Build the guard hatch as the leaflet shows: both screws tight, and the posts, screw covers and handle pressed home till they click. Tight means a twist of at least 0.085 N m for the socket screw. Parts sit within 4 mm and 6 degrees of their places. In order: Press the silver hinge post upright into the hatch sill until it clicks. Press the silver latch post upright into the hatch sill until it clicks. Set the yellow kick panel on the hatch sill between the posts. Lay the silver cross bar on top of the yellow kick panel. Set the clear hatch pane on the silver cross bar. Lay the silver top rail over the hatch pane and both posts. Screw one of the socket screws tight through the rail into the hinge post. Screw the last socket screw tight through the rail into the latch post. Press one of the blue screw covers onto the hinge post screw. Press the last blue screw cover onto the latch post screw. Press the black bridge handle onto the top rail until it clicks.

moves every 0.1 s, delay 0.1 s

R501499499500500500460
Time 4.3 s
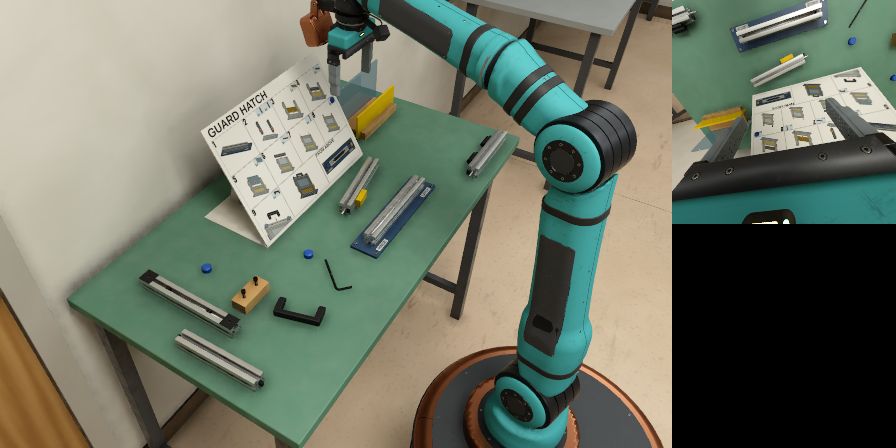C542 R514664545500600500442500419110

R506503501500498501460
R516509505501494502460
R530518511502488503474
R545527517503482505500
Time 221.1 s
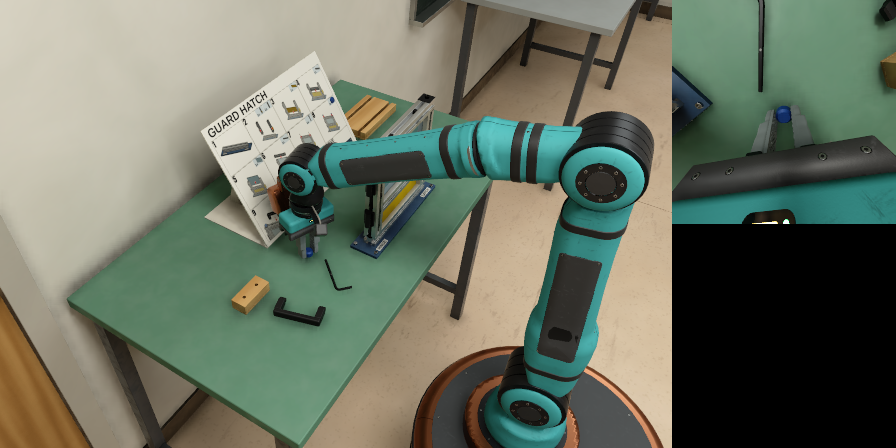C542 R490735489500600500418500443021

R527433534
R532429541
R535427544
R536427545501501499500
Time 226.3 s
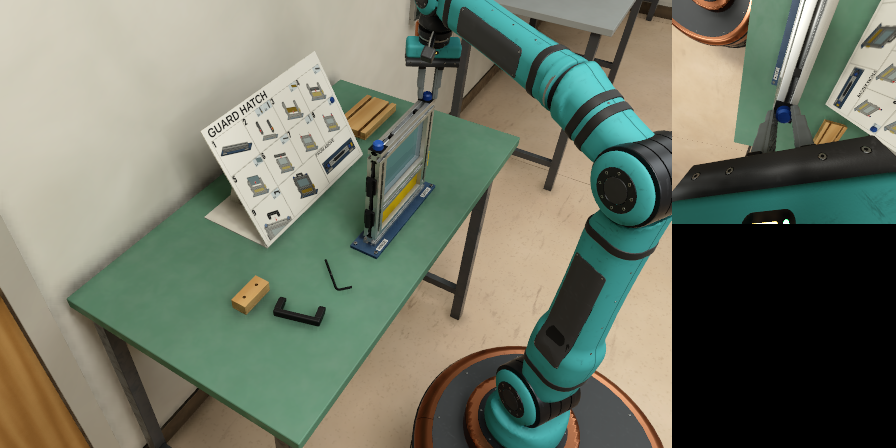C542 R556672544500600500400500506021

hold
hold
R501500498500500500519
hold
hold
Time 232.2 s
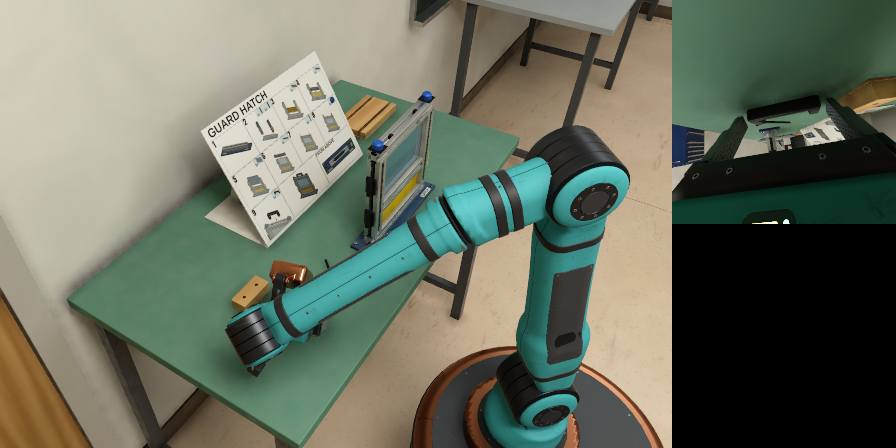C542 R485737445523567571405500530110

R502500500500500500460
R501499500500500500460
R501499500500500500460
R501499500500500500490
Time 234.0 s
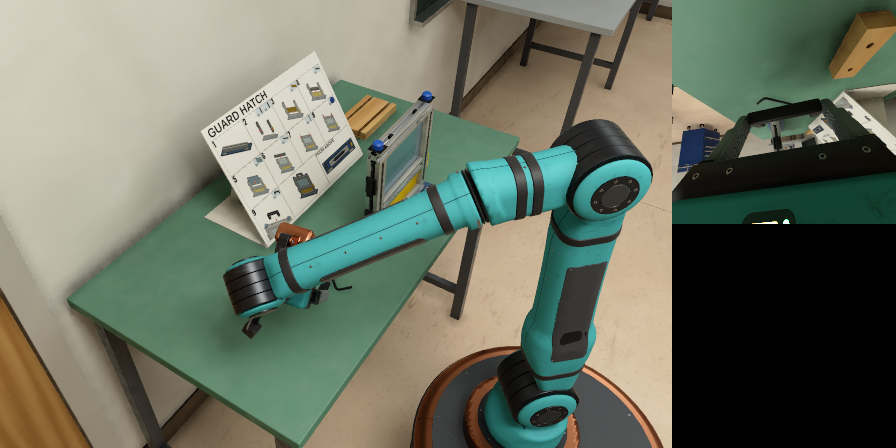C542 R488717452529577557411499546099

R519437546478533517500
R519435546479534520500
R520435545480535522500
R521435544481535524500
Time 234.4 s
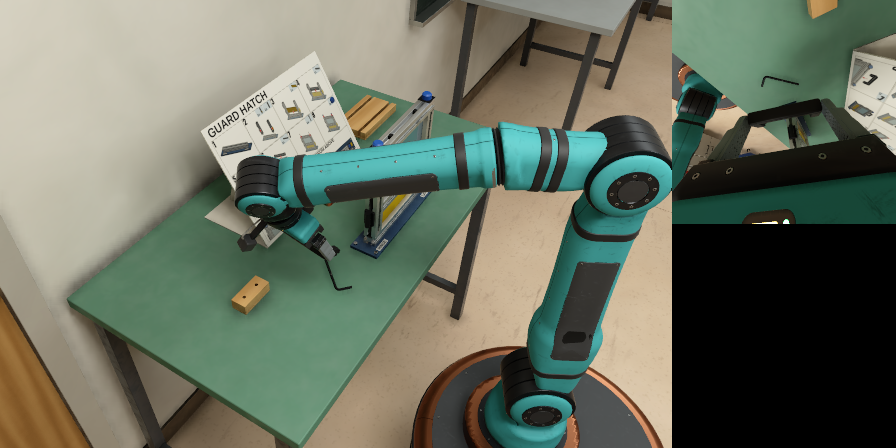C542 R493699466528592526433499574099

R523434543484535526500
R525433542486535527500
R527433541490535528500
R529434540492535529500
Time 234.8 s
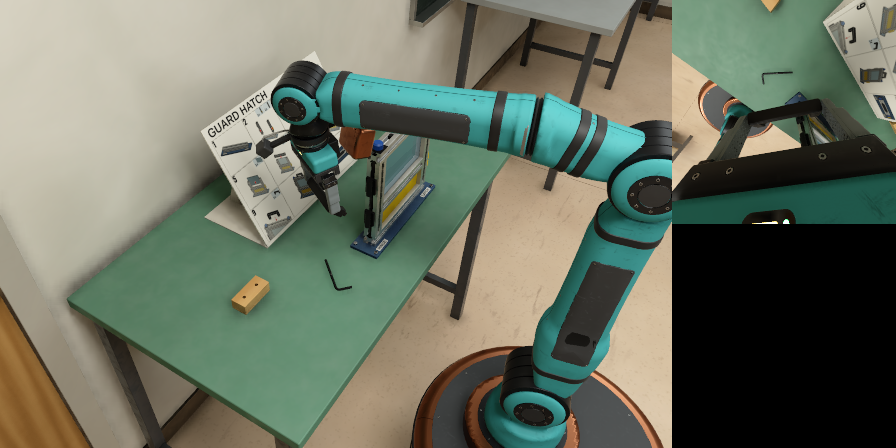C542 R500679479506600503465500594099

R530439539495536530500
R532446539498536531500
R536455542501536531500
R542463546504535530500
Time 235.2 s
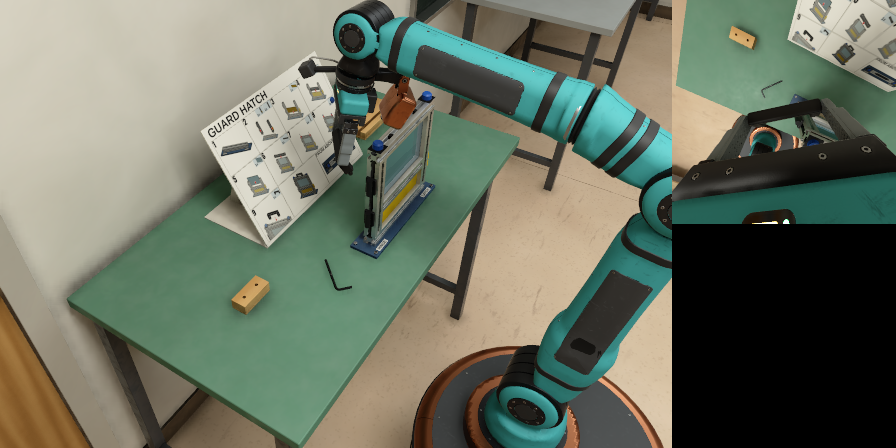C542 R509661491475597501503500600099

R551476552507534528500
R557488555508532526500
R560502555509529523500
R559511552510525519500
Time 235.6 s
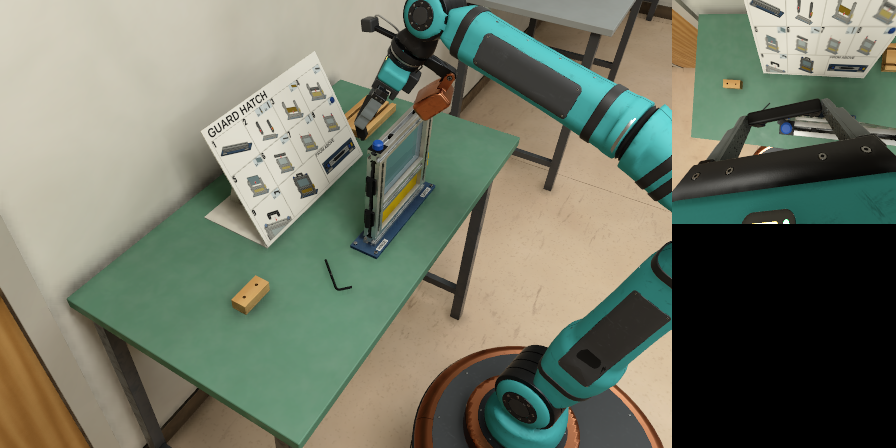C542 R524654507450585519537501593099

R550516542508518513500
R540515532506512507500
R525511520
hold
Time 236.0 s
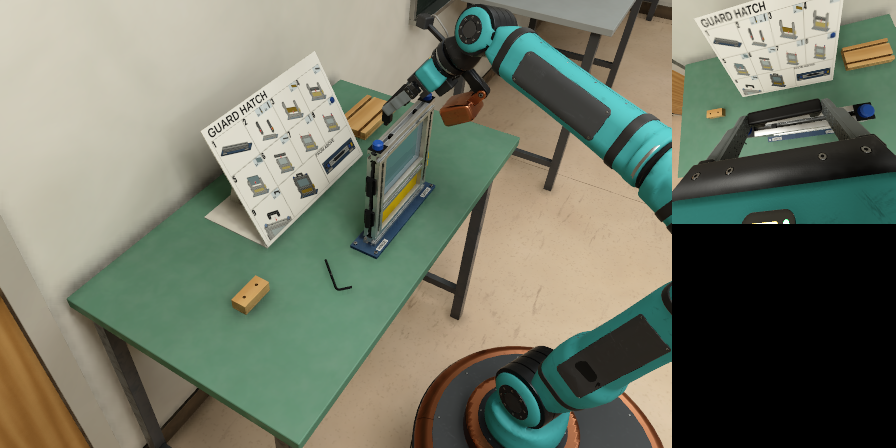C542 R539657519444575535554501584099

hold
hold
hold
hold
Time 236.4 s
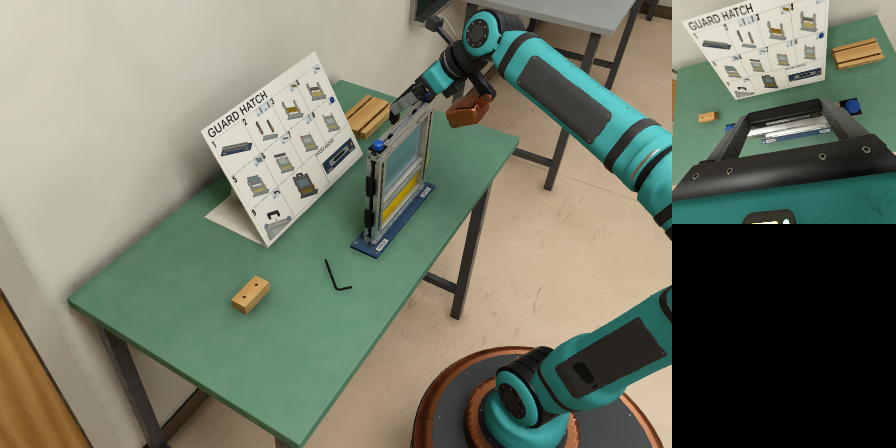C542 R541659521445575537555500583099

hold
R501500499
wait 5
R501499499
hold
hold
R501508499498500502500
R501515500497500504500
R501515500497500504500
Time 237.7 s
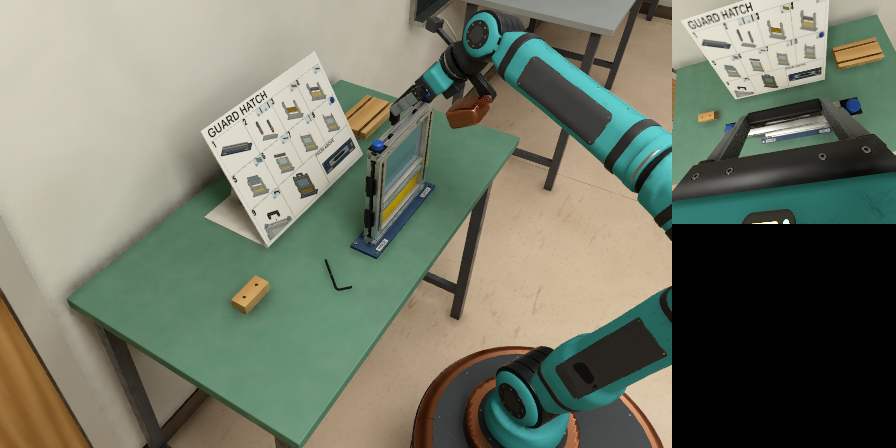C542 R541660521444574536555501583099

R501510500
hold
hold
hold
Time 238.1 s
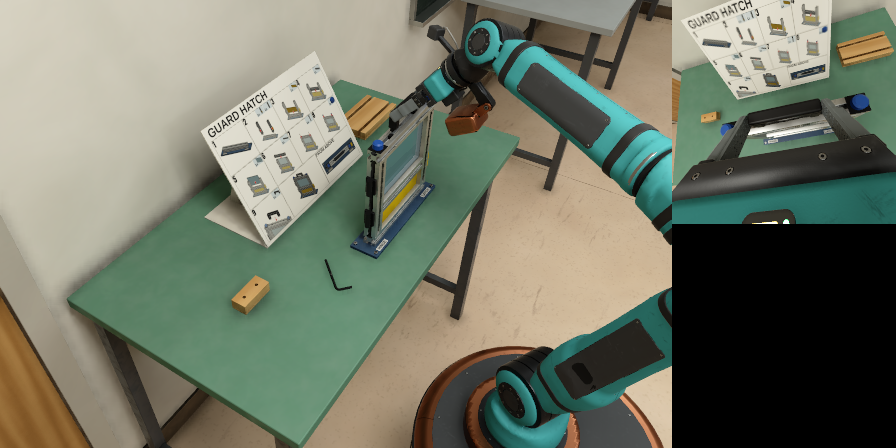C542 R541663521442573535555504583099

hold
R501501500499500500500
R501503500
R502503501
R502502501
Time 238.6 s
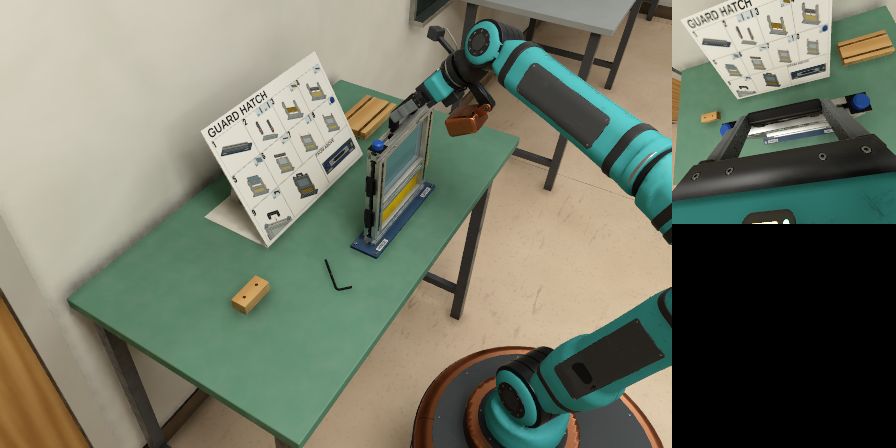C542 R541664521442574534555505583099

R502501501501500500500
R501501500502500499500
R501501499503500499500
R500501499503500498500
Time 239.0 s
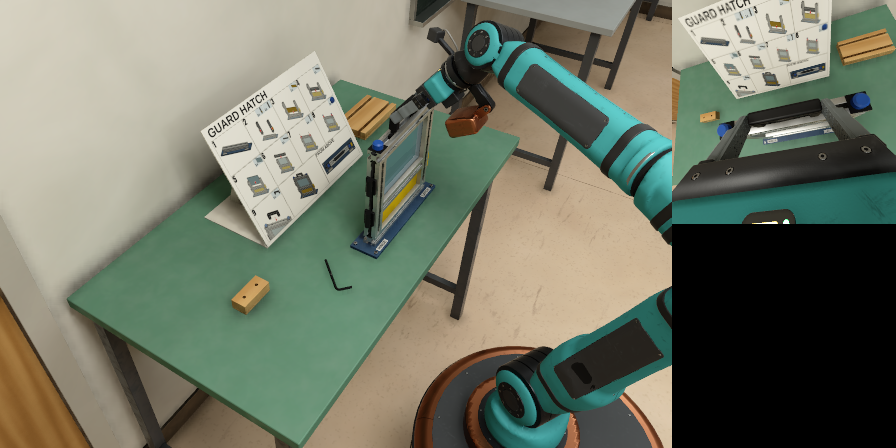C542 R542665521442574535555504583099

R500501499
R500500499502500499500
hold
hold
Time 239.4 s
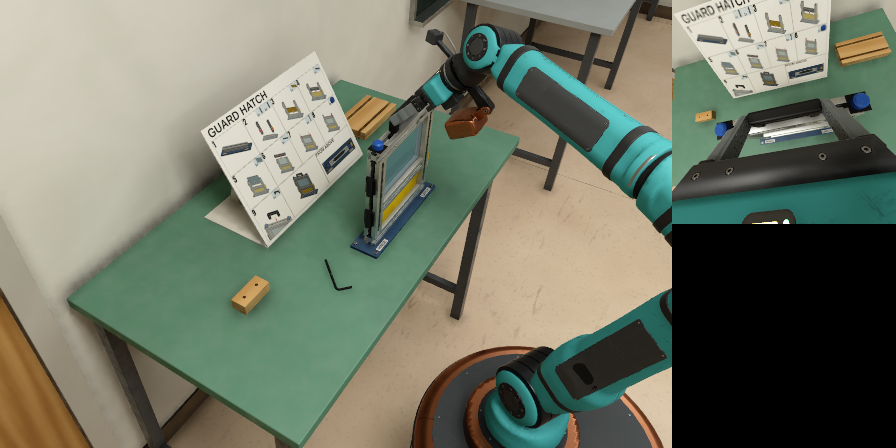C542 R542665521443574537555501583099

hold
R501501500
R500503499
hold
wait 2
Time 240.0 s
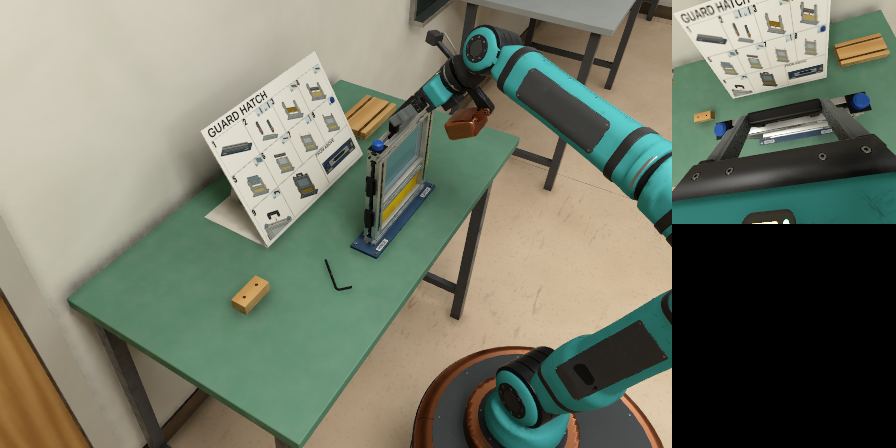C542 R542665521443573537555500583099

R500507500
R500510500
R500511500
R500509500
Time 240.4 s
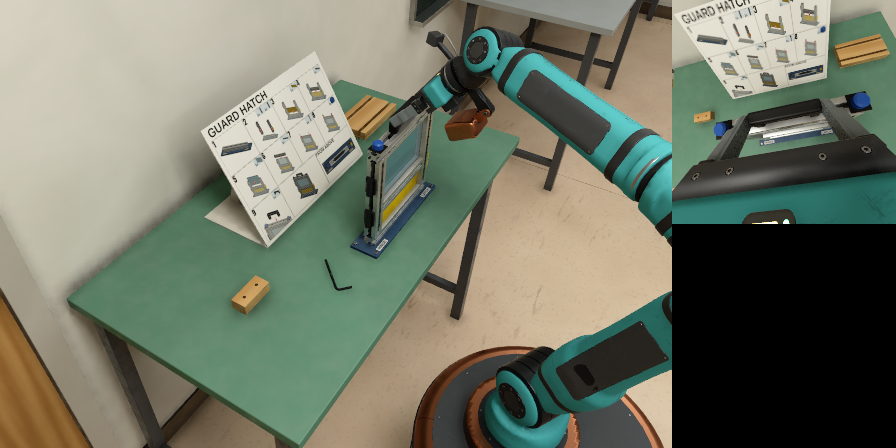C542 R542666521443573538555500583099

R500506500
R500502500
R500501500
hold
hold
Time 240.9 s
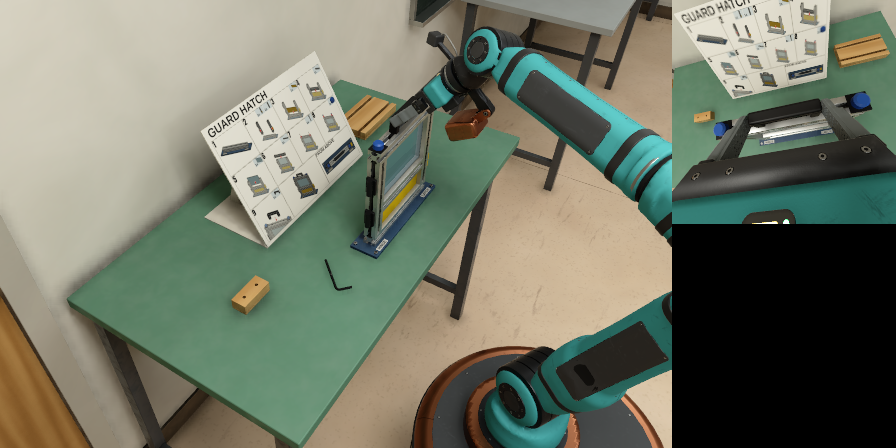C542 R542666521443573537555500583099

hold
hold
R500501500500500500511
hold
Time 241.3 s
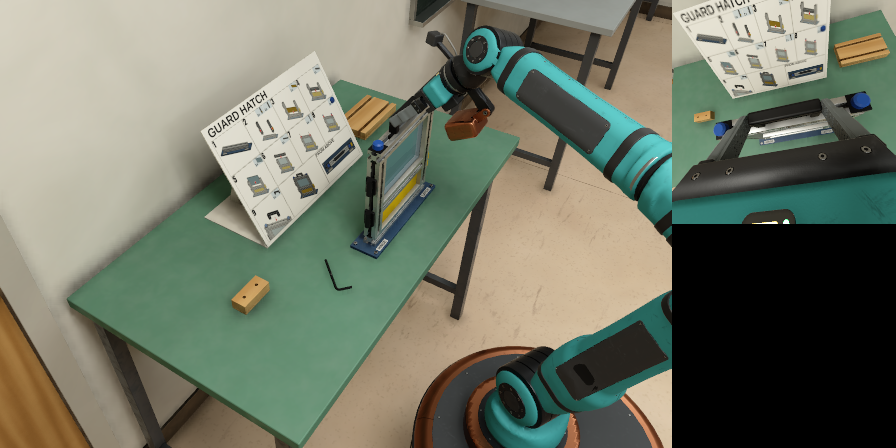C542 R542666521443574537555500583107

hold
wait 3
R501490498499497499500
R501482497498492497500
R501479495496482492500
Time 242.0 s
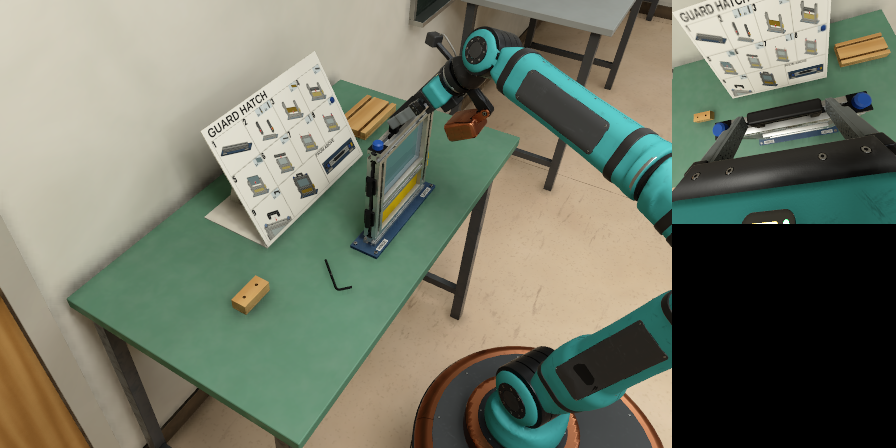C542 R541665521443574536554500584110

R501482494495471488500
R501486492495462483500
R502488492495457481500
R503489492497455479500
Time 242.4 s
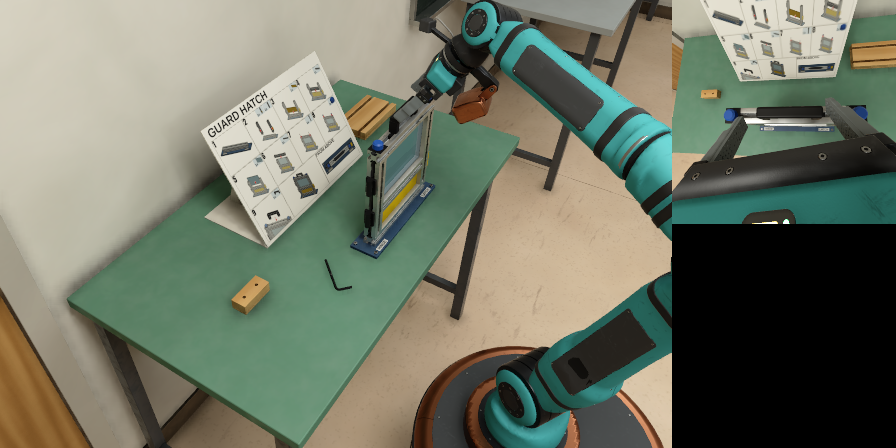C542 R541660519446582517528499596110

R503490493499454478460
R502491496502454478460
R502492499504454479460
R501494502507455480460
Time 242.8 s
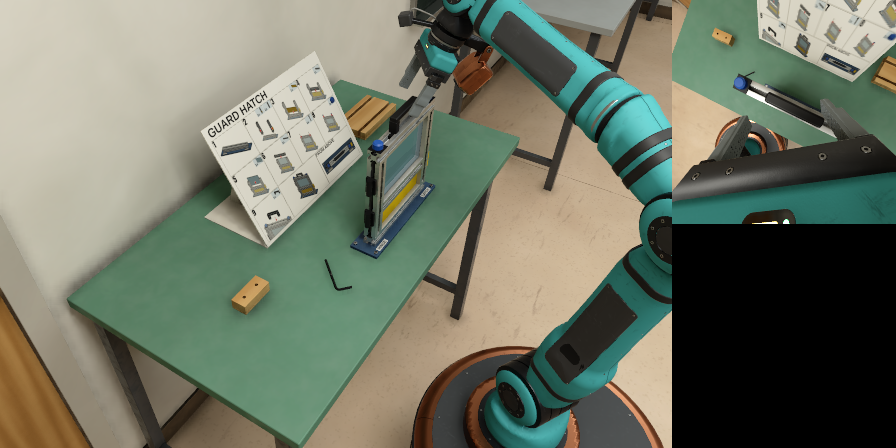C542 R542657517464593494480499598076

R500497504509455481460
R500500506511456482460
R499504507512458484471
R499505507511465487500
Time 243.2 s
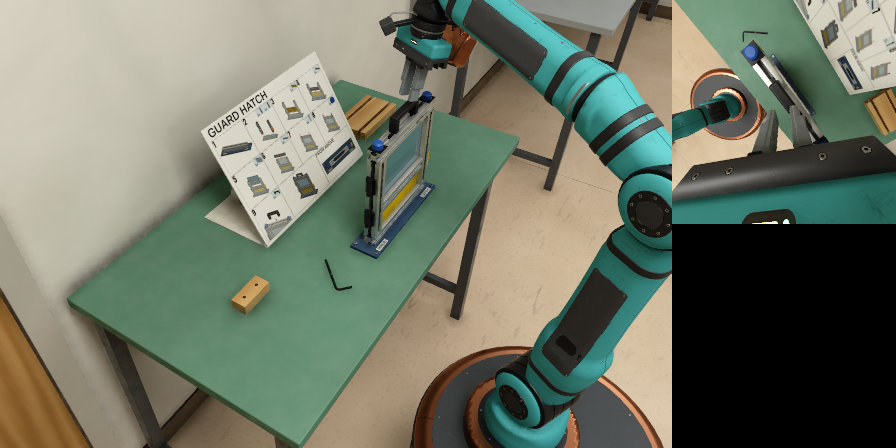C542 R542657519488599492437499578000

R498505506509473491500
R499503504506483495500
R500501502504491497500
R501500500502496499500
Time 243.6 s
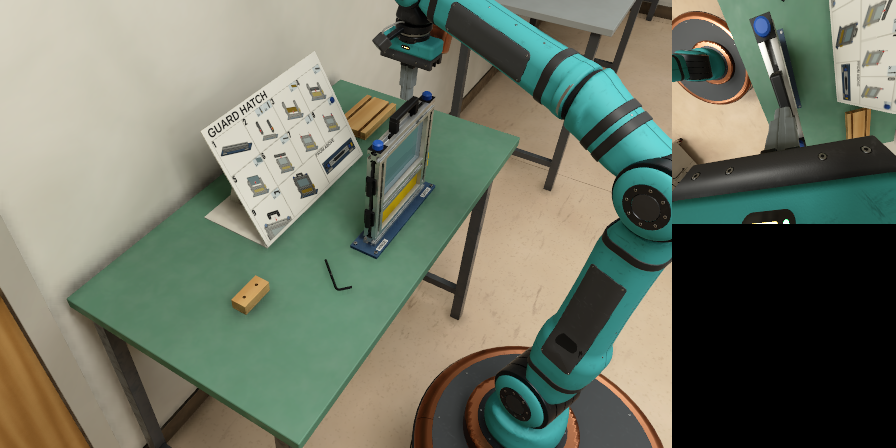C542 R541658521499600499418500557000

hold
R501499499
hold
R500500499
R500507499
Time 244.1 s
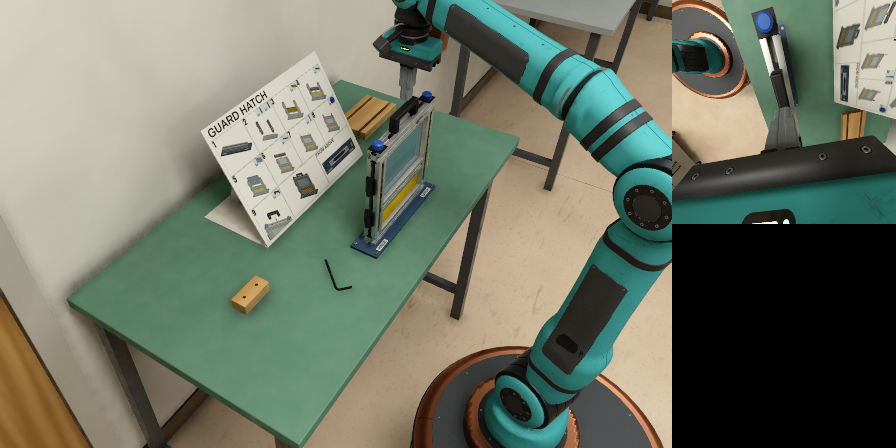C542 R541659521500600500417500555000

R500513499
R500514499
R500511500
R500508500
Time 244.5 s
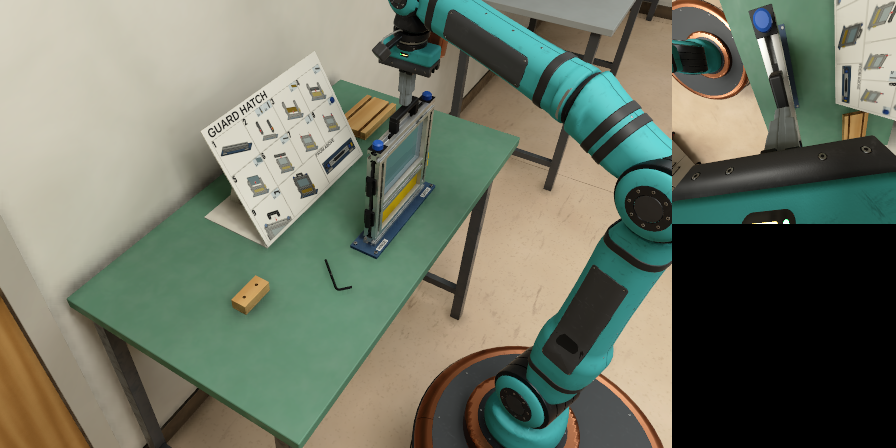C542 R541662521500600500417500555000

R500507500
hold
hold
hold
R502479497
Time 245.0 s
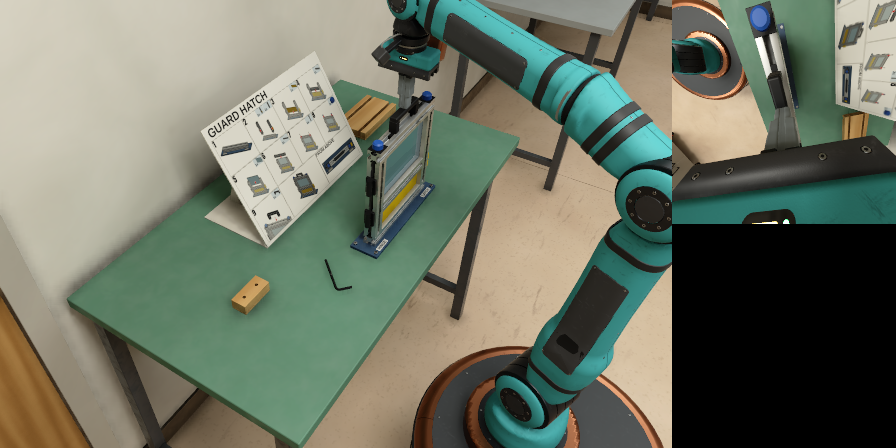C542 R541663521500600500417500555000

R504456496
R504436495
R503431496500500500540
R502441498500500500540
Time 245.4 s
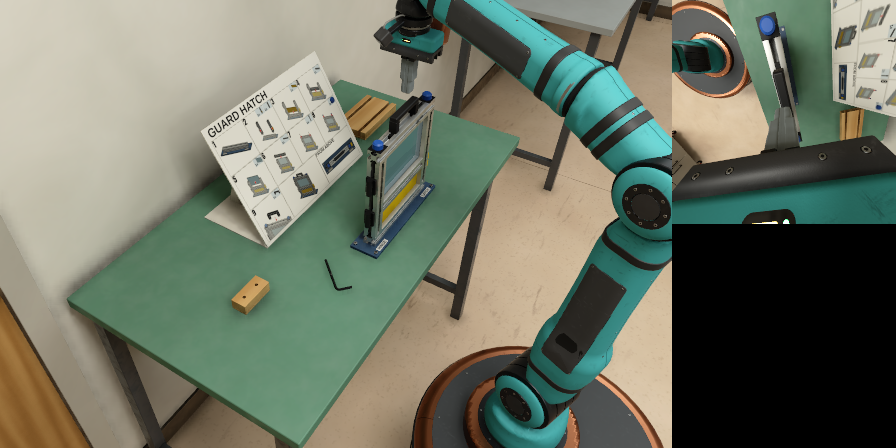C542 R542649520500600500417500555008

R501454499500500500540
R501468499500500500540
R501479498500500500532
R501488498
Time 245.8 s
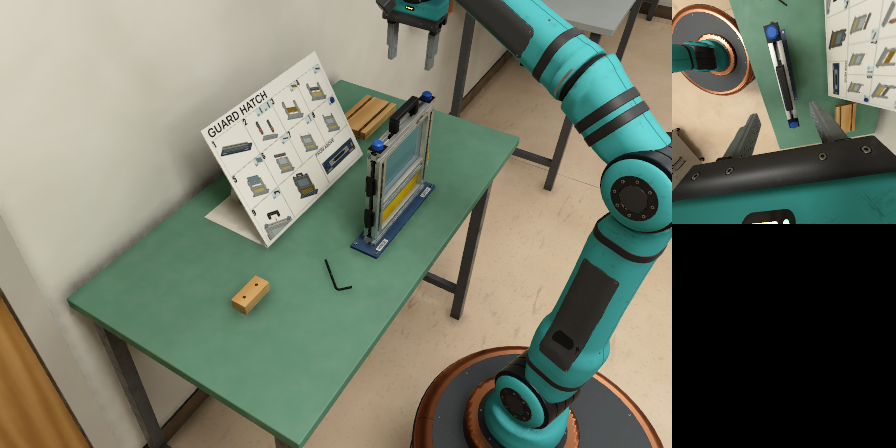C542 R542637520500600500417500555080

hold
hold
hold
hold
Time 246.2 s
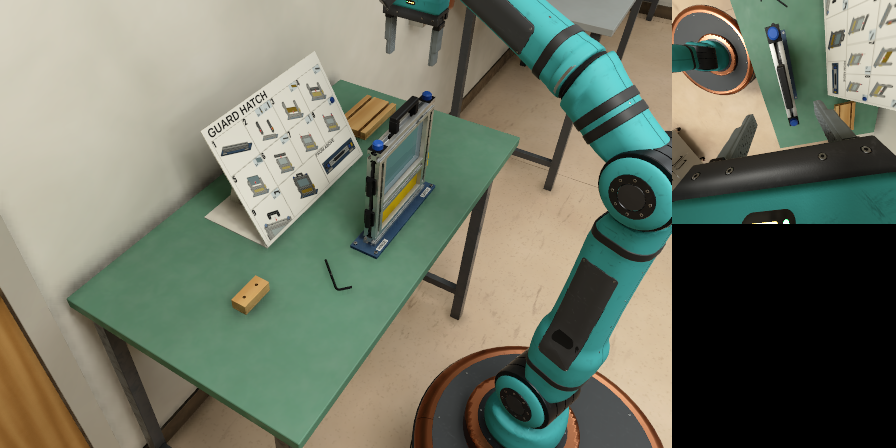C542 R542636520500600500417500555080

hold
hold
hold
hold
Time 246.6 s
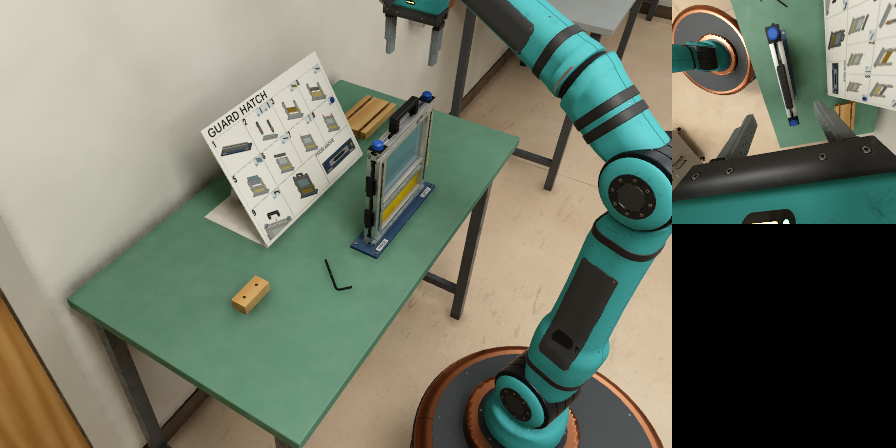C542 R542636520500600500417500555080

hold
hold
hold
hold
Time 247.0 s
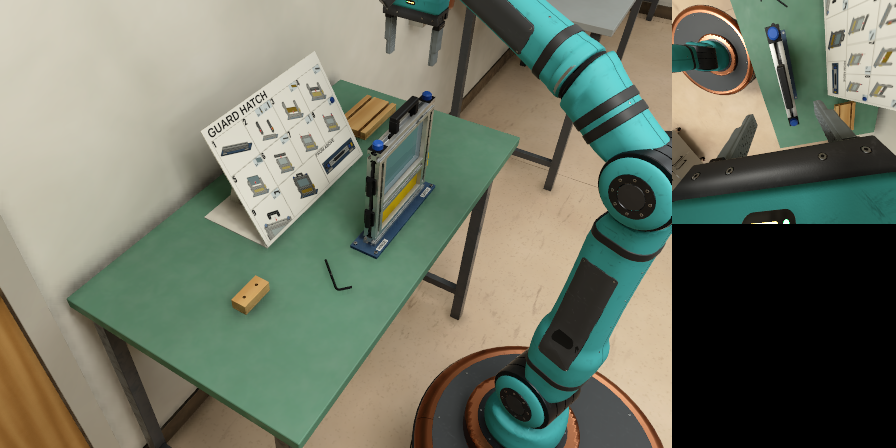C542 R542636520500600500417500555080

done
